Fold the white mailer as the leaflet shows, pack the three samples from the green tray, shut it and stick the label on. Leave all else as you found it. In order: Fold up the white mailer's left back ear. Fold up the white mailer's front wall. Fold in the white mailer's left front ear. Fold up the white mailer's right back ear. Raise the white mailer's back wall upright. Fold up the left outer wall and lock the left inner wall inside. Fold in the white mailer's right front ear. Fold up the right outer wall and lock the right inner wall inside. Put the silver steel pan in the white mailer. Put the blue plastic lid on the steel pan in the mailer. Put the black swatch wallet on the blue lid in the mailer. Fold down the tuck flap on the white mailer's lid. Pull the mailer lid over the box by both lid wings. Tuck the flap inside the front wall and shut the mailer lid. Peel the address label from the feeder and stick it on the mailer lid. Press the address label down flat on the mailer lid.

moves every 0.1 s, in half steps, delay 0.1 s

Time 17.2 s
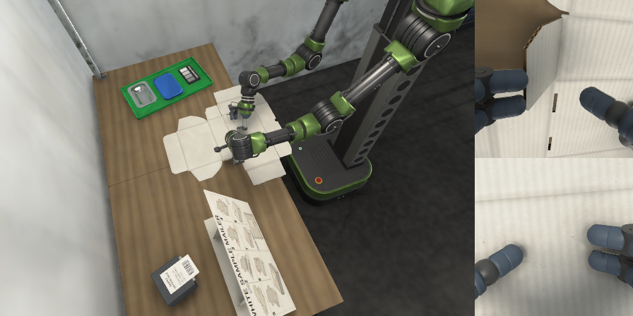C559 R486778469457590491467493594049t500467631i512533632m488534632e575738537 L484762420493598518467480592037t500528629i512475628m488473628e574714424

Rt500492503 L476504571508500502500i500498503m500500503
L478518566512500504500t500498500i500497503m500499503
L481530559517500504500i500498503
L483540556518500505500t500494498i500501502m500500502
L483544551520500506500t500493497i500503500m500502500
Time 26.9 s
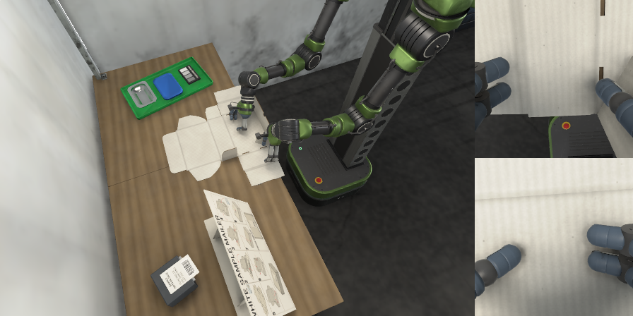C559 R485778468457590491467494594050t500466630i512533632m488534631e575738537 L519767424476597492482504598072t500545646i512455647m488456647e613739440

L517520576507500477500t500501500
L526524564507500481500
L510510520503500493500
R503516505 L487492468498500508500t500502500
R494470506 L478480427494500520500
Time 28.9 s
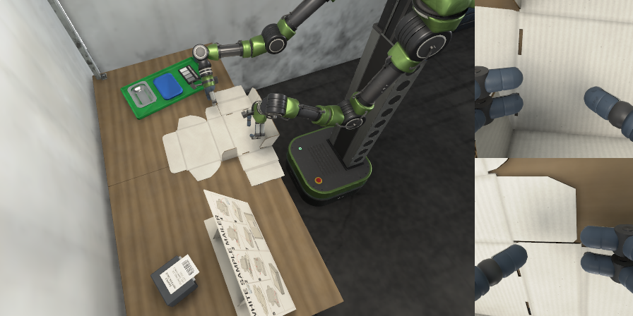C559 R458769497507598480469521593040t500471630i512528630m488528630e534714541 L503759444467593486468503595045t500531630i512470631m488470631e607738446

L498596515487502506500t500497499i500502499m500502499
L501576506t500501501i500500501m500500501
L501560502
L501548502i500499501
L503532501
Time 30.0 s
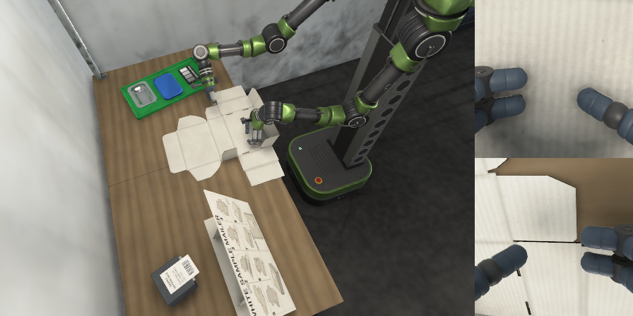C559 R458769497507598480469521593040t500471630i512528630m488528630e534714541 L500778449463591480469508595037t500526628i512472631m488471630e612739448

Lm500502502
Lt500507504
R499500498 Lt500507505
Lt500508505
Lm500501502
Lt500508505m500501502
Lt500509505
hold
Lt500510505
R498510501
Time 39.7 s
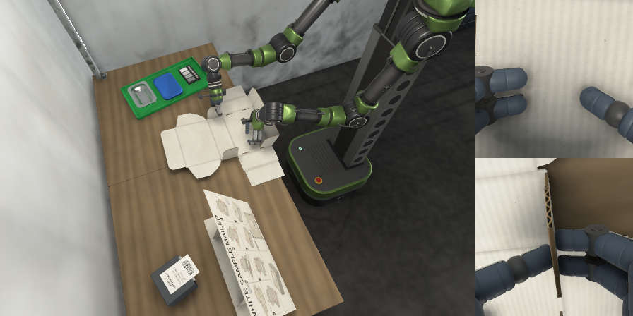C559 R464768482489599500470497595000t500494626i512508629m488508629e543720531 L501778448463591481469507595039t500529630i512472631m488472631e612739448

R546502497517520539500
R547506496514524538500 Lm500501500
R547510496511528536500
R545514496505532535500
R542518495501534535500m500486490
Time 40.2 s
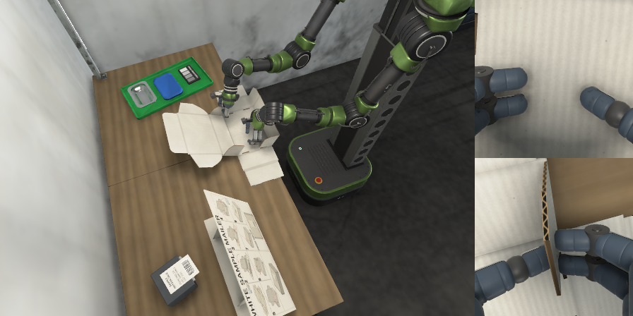C559 R471768482465593514488481597000t500493626i512508629m488509630e560731532 L501778448463591482469507595039t500529630i512472631m488473631e612739448

R537522495497536533500
R535526495490536530500
R532528494484536524500
R529532494478538518500
R525532494472538513500
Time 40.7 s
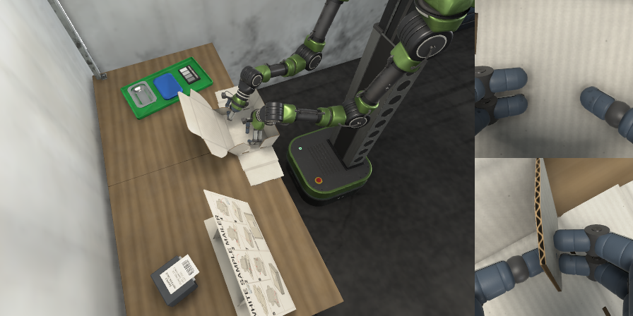C559 R477770481450584521515485598000t500493626i512508628m488510631e575737535 L501778448463591482469507595039t500529630i512472631m488473631e612739448

R521534492469534507500 Lt500517506
R515538493475524502500t500512492i500489495m500484488
R510542496 Lm500500501
R503544498492506498500 Lm500499500
R500546500 L500518500t500517505
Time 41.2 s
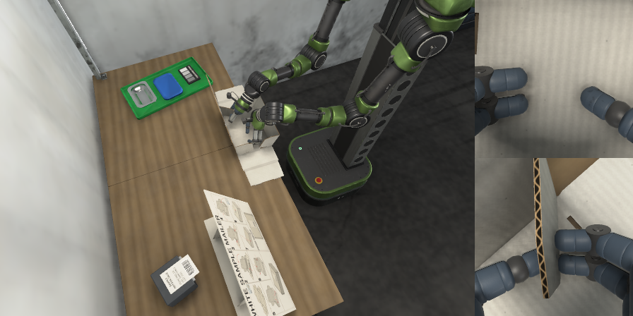C559 R480775480449584518533500594000t500493626i512509628m488509630e581740539 L501778448462591481469507595040t500529630i512472631m488473631e612739448

R498538501 L503478498
R497530502 L510432494
Rt500512492i500486493m500488493 L518392484t500511503
L530370469498498501500t500499501i500499500
L547388451500498507500t500486498i500503499m500503499
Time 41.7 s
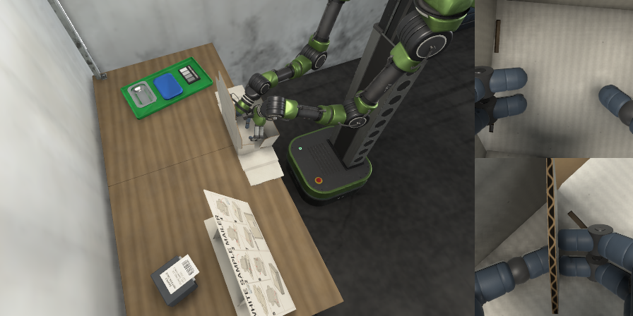C559 R480777480449584517534501594000t500495624i512510629m488509629e582740539 L503767447464591480469508595056t500545635i512472631m488472631e611739448

L558414438503496512500t500489495i500496500m500496500
L563448432506496520500
L565472431507494526500t500501500i500493504m500493504
L567488430507492531500m500495504
L568496431509492532500t500503504i500496504m500496504
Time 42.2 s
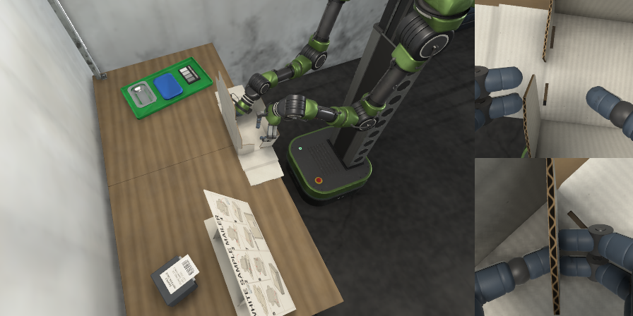C559 R480777480449585517534501594000t500495623i512510629m488509629e582740539 L515753435454587482466501594050t500535631i512467633m488467632e620741446

L570498430507494533500t500503504i500496504m500496504
L568500431500500531500t500504505i500496505m500496505
L565504431486514523500t500504505i500496505m500496505
L560508430470526512500t500503505i500497505m500497505
L555512430453540501500t500503505i500497505m500497505
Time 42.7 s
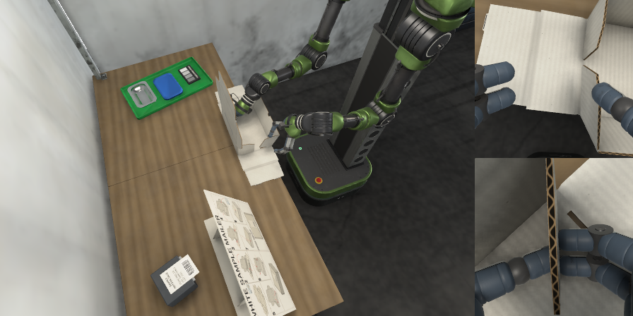C559 R480777480449584517534501594000t500495623i512510629m488509629e582740539 L528752421437575483467495594063t500540638i512461639m488461639e639743451

L549516431442550494500t500503505i500497505m500497505
L547522435437554490500t500503504i500497504m500497504
L545530436440552491500t500503503i500498503m500498503
L546552438451540490500m500499502
L547568442465530493500
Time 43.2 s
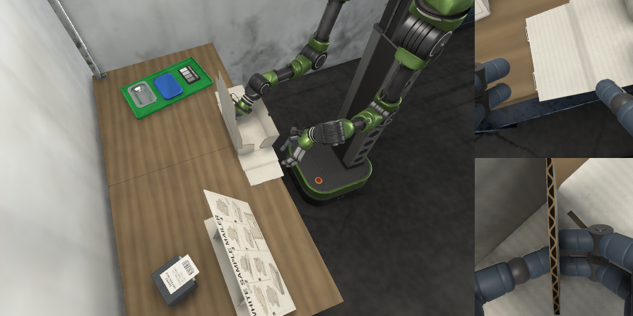C559 R480777480449585517534501594000t500495623i512510629m488509629e582740539 L539756407432569476500532595072t500545645i512456646m488456646e641743452

L534560460
L519536478489508497500
hold
hold
hold
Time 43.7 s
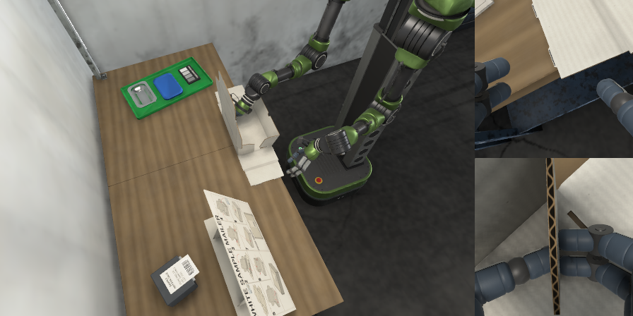C559 R480777480449585517534501594000t500495623i512510629m488509629e582740539 L544764401431568475510543590073t500546645i512456646m488456646e643743454

hold
L497502499
hold
hold
L494504499
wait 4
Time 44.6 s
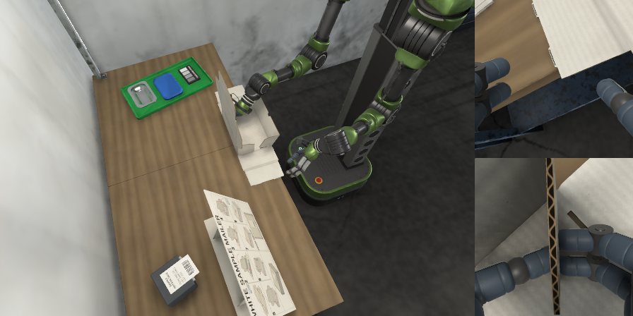C559 R480777480449585517534501594000t500495623i512510629m488509629e582740539 L544765401431568475510543590073t500546645i512456646m488456646e642743454

L494524499
L491548496
L489566493
L485568491499502503500
L476552489501504509500
L465534486501508516500
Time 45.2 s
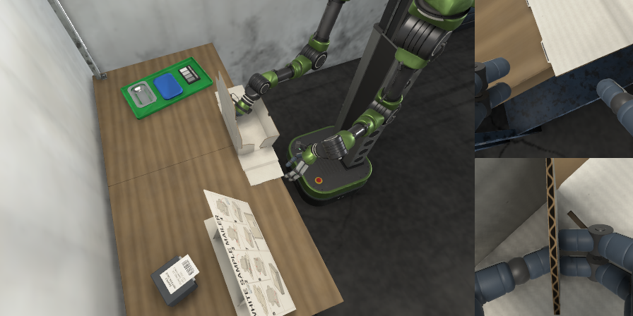C559 R480777480449585517534501594000t500495623i512510629m488509629e582740539 L543773400431568475510543590073t500546645i512456646m488456646e643743454

L457516484499510522500
L452504483501512528500
L463488486519514533500
L475474487538516538500
L484464489557514535500
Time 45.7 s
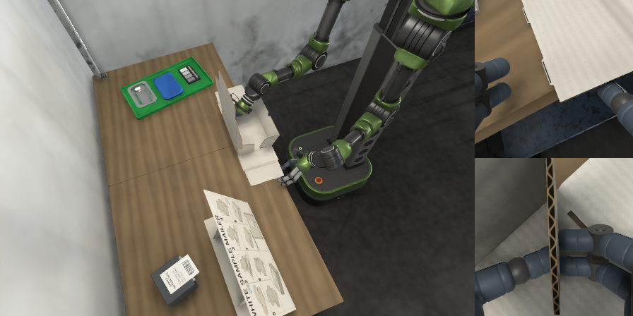C559 R480777480449585517534501594000t500495623i512510629m488509629e582740539 L535777397420557481509543590073t500546645i512456646m488456646e640743452

L489464490570512529500
L488468496580506514500
L489476502584502502500
L489482509586498491500t500499501
L491486515588496485500t500500501i500499500m500499500
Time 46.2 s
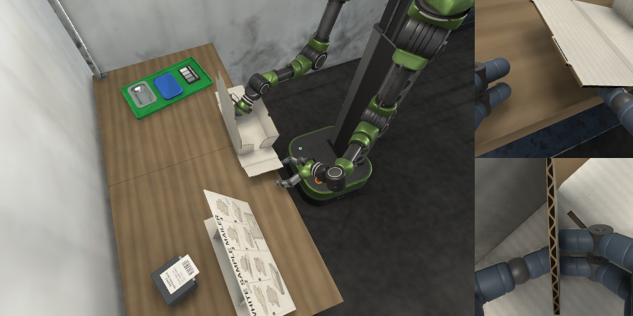C559 R480777480449584517534501594000t500495623i512510629m488509629e582740539 L533770397411544510511500599073t500546645i512456646m488456647e632743442

L491488522585490482500
L493488530583486478500t500502500i500498500m500498500
L494486539582480477500
L495484545582474472500t500503500i500498500m500498500
L495484553581474471500t500503500
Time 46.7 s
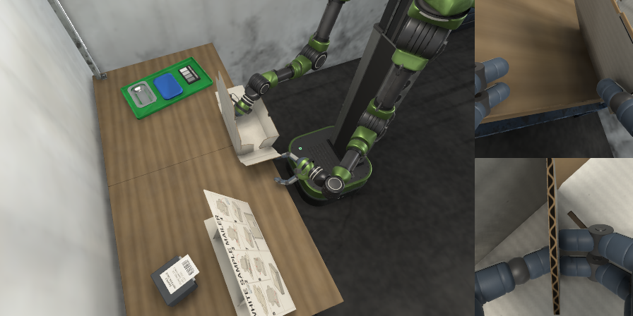C559 R480777479449584517534501594000t500495623i512510629m488509629e582740539 L531767402415543529501445583075t500546646i512455646m488454647e630742439

L496484557580474469500t500504499i500498500m500498500
L495486560581480468500t500504499
L496488561581484468500t500505499i500498500m500498500
L497486563583486467500t500505500i500498500
L497486563584488468500t500505500i500497500m500497500
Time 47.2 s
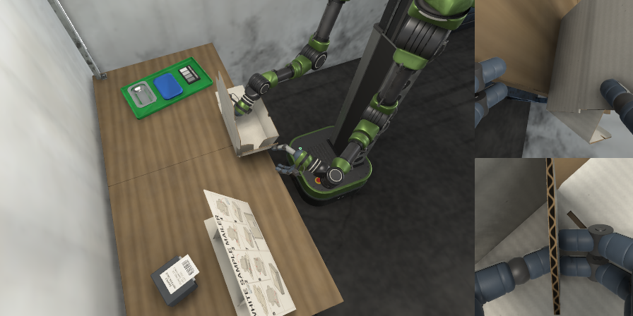C559 R480777480449584517534501594000t500495623i512510629m488510629e582740539 L531764413418542540475412540080t500549645i512453646m488452647e636743448

L495486564583492471500m500498500
L494488563584494476500t500506500i500498500m500497500
L493490564586496479500
L491488565587498481500t500507500i500498500m500498500
L489484566585498482500
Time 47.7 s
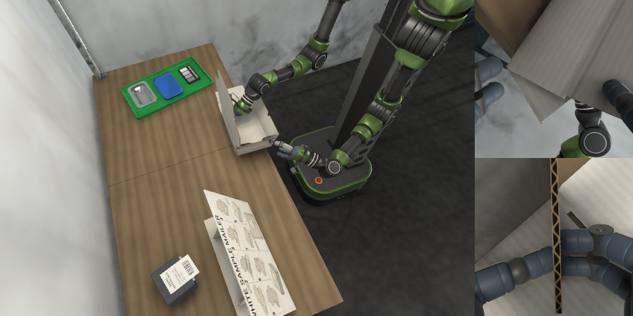C559 R480777480449584517534501594000t500495623i512511629m488509629e581740539 L531761425422528556457411484084t500550645i512450646m488449647e642743454

L488482567581500482500t500505500i500501500m500501500
L483482556558504487500i500501500
L476486541533508493500t500497500i500503500m500503500
L470490528513512499500t500494501m500503500
L466492521506514501500t500492501i500504500m500505500
